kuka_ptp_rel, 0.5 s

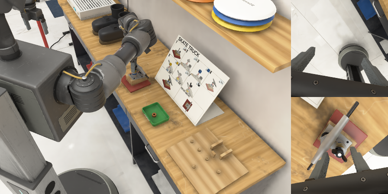R joints 92 8 -112 60 -72 12 38, 630 -144 117, 0 0 -100, -96 -27 0, 50. L joints 122 47 -116 102 -84 21 142, 510 376 305, 0 0 -100, 0 -100 0, 110. Torso joints 757. Base. Camera -386 -660 1024, 64 28 -71, 40 -92 -1

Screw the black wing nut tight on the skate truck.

R: PTP_REL {A1 10.92, A2 0.68, A3 -3.93, A4 12.41, A5 1.08, A6 6.93, A7 10.50}
R: GRIP(72.4)
L: PTP_REL {A1 0.21, A2 -0.04, A3 0.03, A4 -0.07, A5 -0.18, A6 0.19, A7 -0.09}
SET_torso({t1 -1.9})
